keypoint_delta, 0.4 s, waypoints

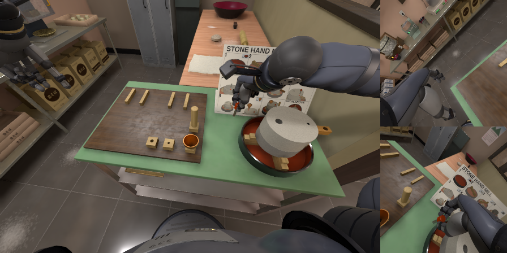R 158 309 334, 0 100 0, 1 0 100, 10, tips 15 33 125, 23 59 125, 6 57 126, -10 43 56, -22 42 51. L -377 227 326, 19 98 -8, 95 -20 -24, 81, tips 15 1 124, 24 -95 126, 6 -95 125, -10 -40 66, -21 -39 60. Base. Head -7 52. Camera 529, 0 78 62, 100 0 0

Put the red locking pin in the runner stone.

R607483497501500511503500490t501515495i499494498m500491496r500500500l501500500 L500500500504499499496501501t500500500i500500500m500500500r500500499l500500500 B500500500
